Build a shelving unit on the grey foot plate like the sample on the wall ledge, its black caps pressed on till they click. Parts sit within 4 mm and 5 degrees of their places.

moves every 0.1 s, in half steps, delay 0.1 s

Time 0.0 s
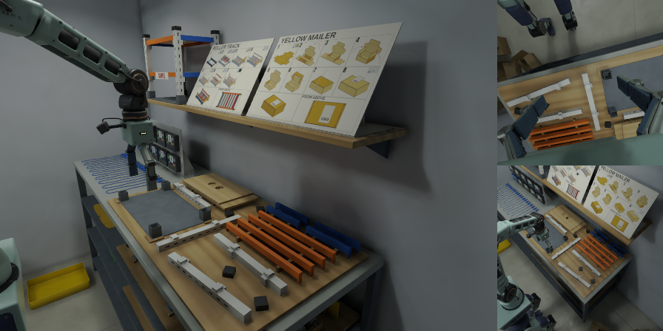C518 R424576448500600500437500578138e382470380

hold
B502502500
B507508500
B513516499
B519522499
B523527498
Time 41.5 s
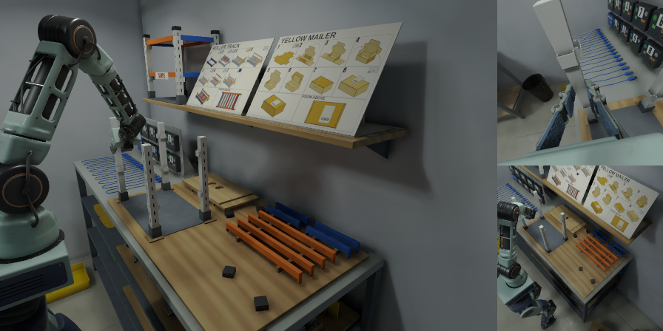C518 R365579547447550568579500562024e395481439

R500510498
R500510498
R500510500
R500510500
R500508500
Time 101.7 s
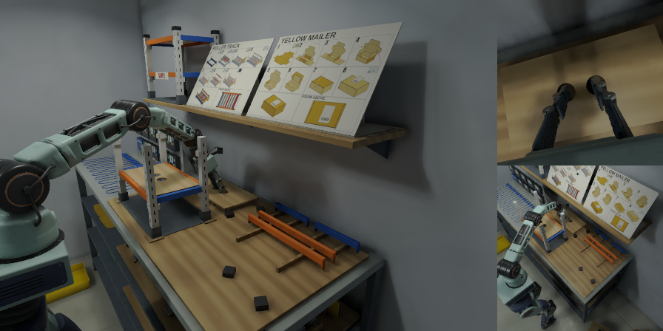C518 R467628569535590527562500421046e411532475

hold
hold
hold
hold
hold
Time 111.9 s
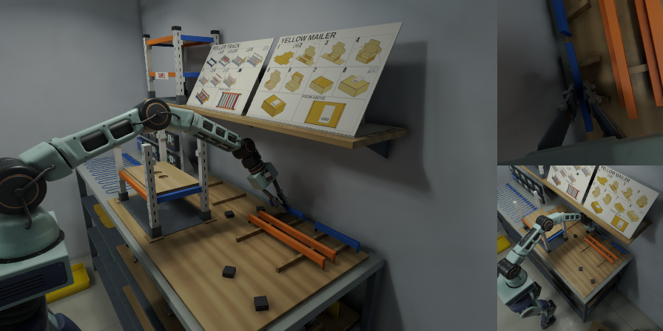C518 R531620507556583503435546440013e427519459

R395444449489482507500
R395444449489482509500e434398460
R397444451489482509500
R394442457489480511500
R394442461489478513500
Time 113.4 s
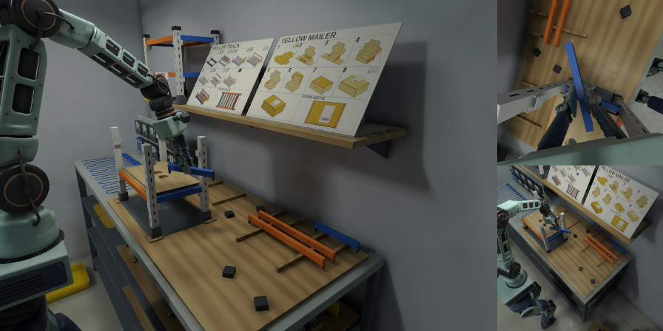C518 R444575492531595502471512405013e384471421

R396454571492488505500
R400454577492482505500
R413456582494474505500
R425456587496468502500
R436458594498462500500e492520551
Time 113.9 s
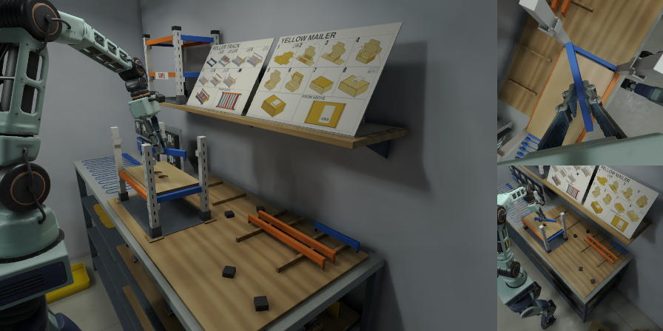C518 R418563512527596501488504401013e382474430

R444458597498456500500e493524555
R450460595498454498500
R448460593500454496500
R442460591501456494500
R438462590501458492500
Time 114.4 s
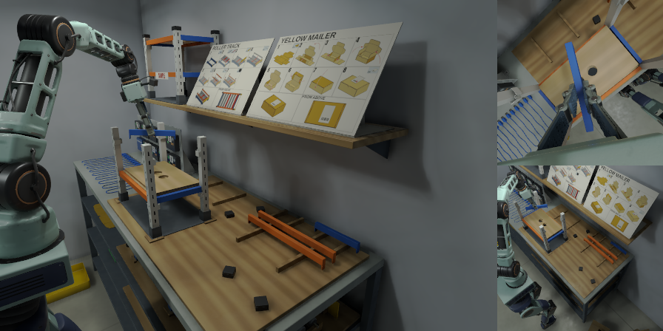C518 R402552538526596509529501404013e380482446

R435472586503462492500
R439488580503468492500
R453510560503478494500
R469528541
R488522519502498500500
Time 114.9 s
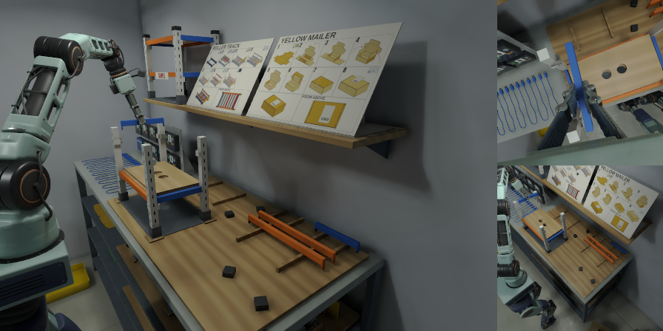C518 R387549558529594518555499416013e375492459

hold
hold
hold
R496500504500504500500
R491502509500506500500
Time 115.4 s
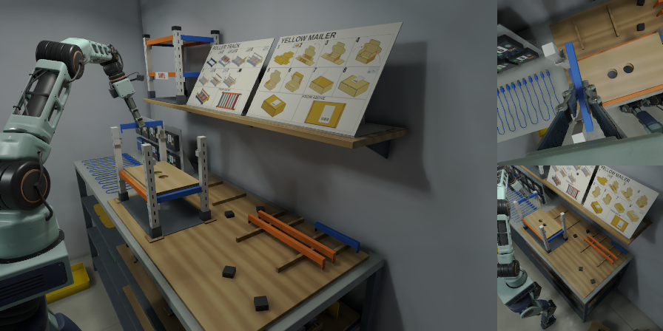C518 R386551560529594519555500416013e375493460

R487504515500508500500
R487502517500510500500
R485502513500508500500
R485500507502506500500
R488498503502500500500
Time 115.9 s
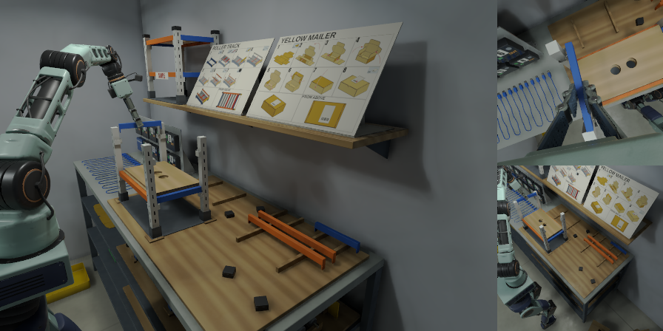C518 R382552564530594516548500413013e372499466

R490498503500496500500
R491500507500490500500
R491500509500484500500
R493500509500482500500
R495504508500484500500
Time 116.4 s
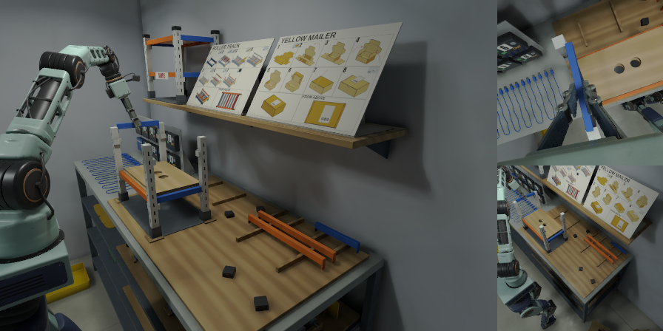C518 R380551565529594519556500417013e372499466

R499514506500488500500
R500520504
R500524502500498500500
R500526502
R500526500
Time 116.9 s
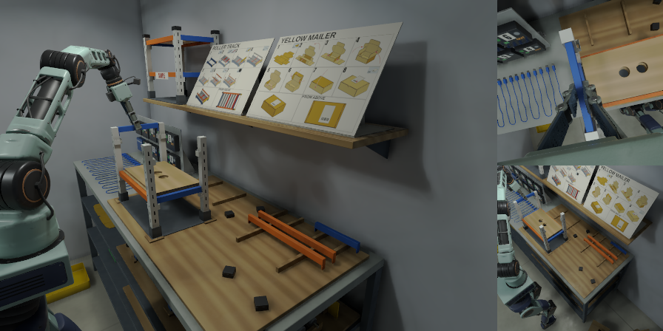C518 R379555566527594521562500421013e373498465

R500524500
R500520500
R500516500
R500508500
hold
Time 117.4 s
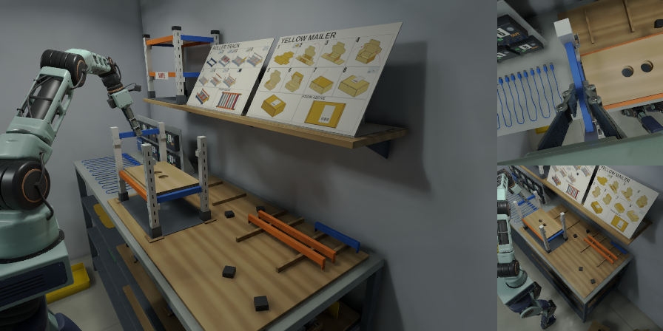C518 R379562567527594521562500421013e373498465

hold
R500504500500500500510
R500504500500500500506
R500502500
hold
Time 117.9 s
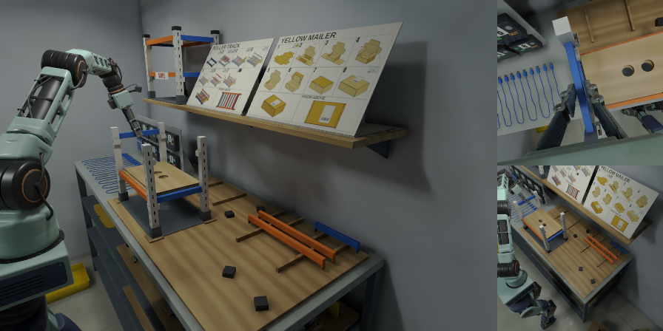C518 R380562567527594521562500421019e373498465

R496484496502500498509
R489464491
R502452476498508500515
R536458457496522502500
R571468442496534502500
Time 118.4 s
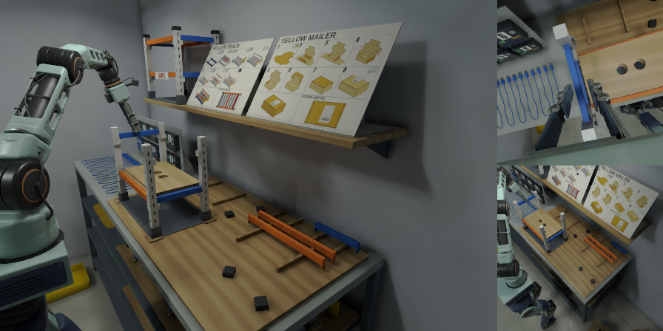C518 R380555563528594519558499419035e373496463

R588476430494540501500
R592484424494542501500
R591494418496542502500
R593502412498540502500
R586510404500536500500
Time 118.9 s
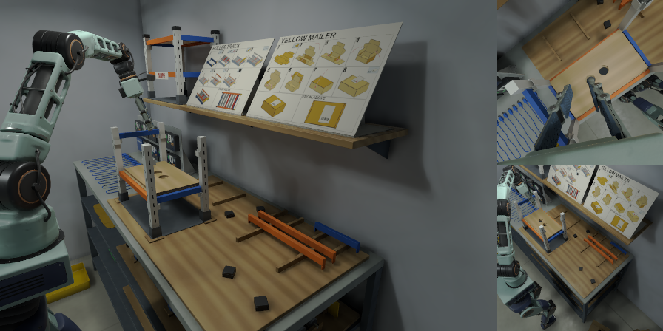C518 R406551540531595504521498402035e381484449

R578518403500530498500
R575526397502526498500
R573532395504522498500
R571534393504522498500
R569534398504522498500
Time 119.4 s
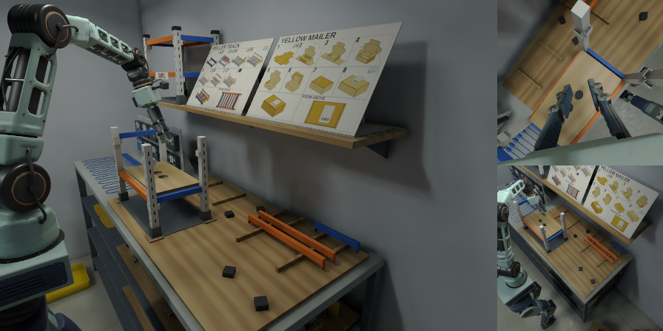C518 R427558512533594500496501400035e383474429

R574534399504522496500
R582536405503522494500
R591536416505522492500
R601538433507524487500
R608538446507524485500
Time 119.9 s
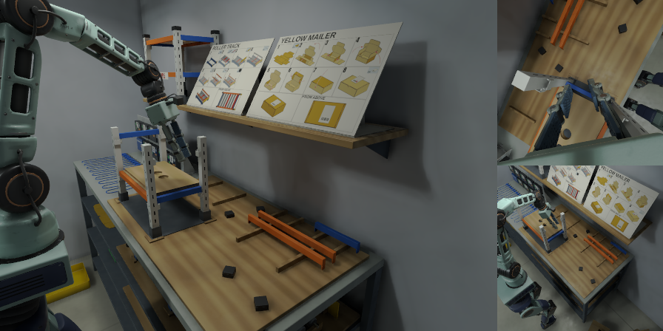C518 R451568488539592498475508403035e384471418

R615538460506524481500e521510528
R616538474508522479500
R617540484508520479500
R623544487508520479500
R622550493506520481500
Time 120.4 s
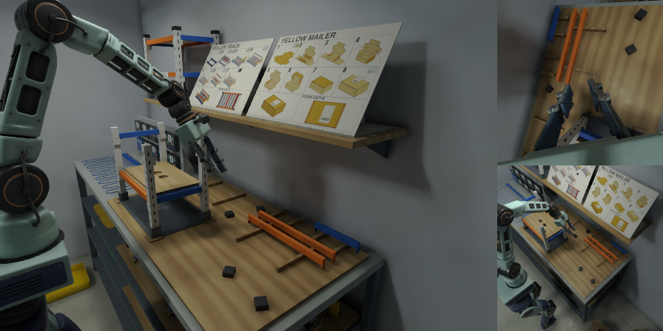C518 R483579480553585495458521412035e393476429

R618552500506518481500
R621556502507516483500
R619560506507514483500
R617560506505514484500
R617562510505514484500
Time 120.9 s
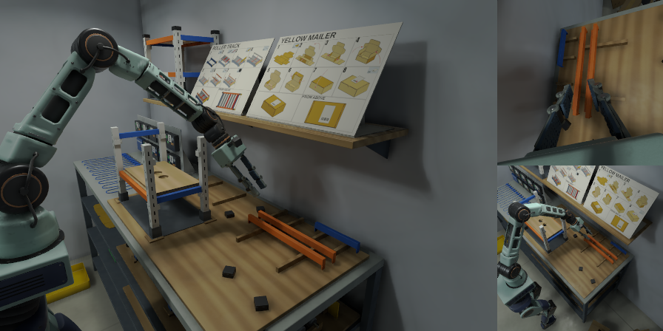C518 R515595479563577489448531421035e410492448

R617562510505512484500
R617562508505512484500
R619562506507512485500
R617558504509512489500
R612550494512512495500
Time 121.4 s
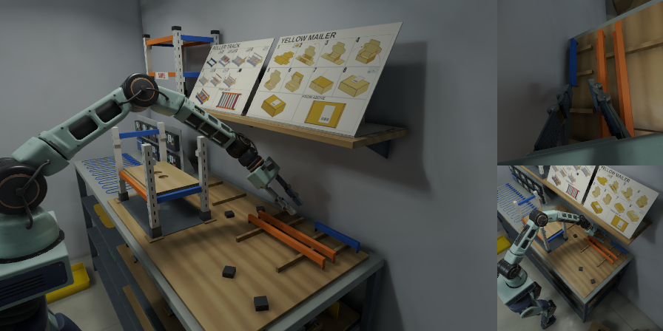C518 R547611480569570484442541430035e430519457

R605538485518508502500
R594526476525506510500
R579512467527502516500
R563502466528500518500
R548494472525500516500
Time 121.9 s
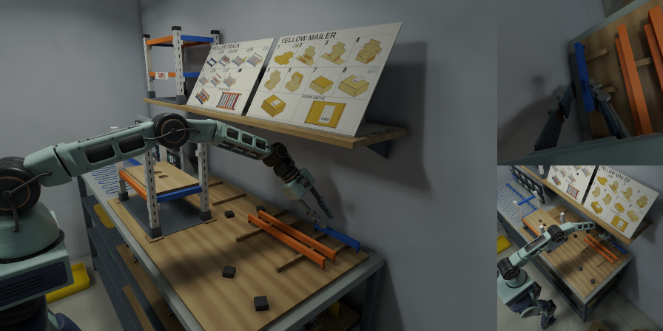C518 R570618473561579494433547442035e452540439

R528494481517498511500
R511498493508498503500
hold
hold
hold
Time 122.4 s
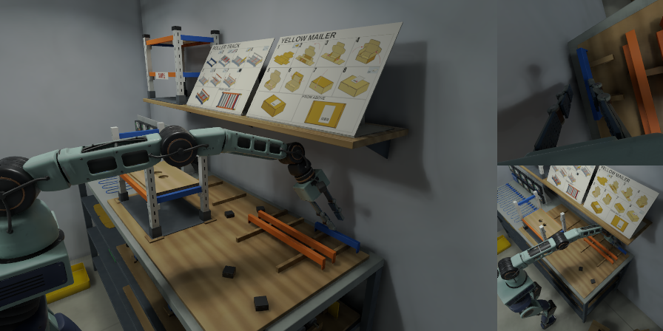C518 R574617471557582501431548446035e455545433

R502514500
R500528502
R500538502
R500538502
R500534500
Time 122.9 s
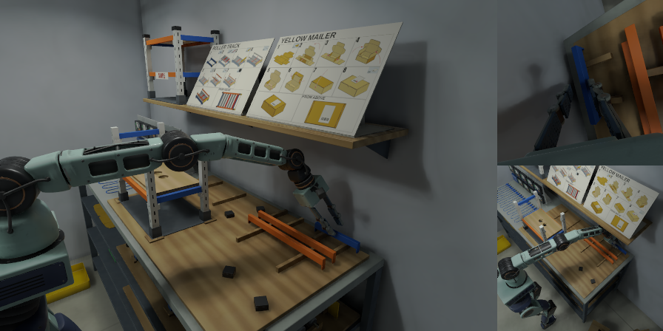C518 R574624471557582501431548446035e456549434

R500530500
R500518500
hold
hold
R500498500500500500464
